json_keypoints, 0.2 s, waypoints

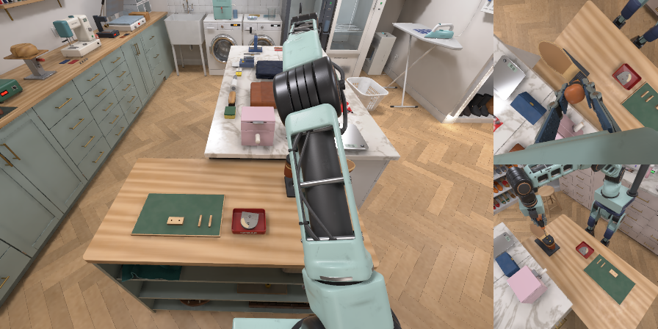R 643 -61 349, -10 -20 -98, -84 54 -2, 32. Base. Camera 3 136 766, 72 1 -70, 2 -100 0
{"arm": {"points": [655.0, -37.8, 466.2, 664.5, -75.2, 349.7, 620.9, -47.6, 348.7]}, "base": [0.0, 0.0, 0.000]}

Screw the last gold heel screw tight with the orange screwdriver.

{"arm": {"points": [639.5, -30.6, 466.4, 649.6, -61.3, 350.4, 629.7, -59.5, 349.9]}, "base": [0.0, 0.2, 0.000]}
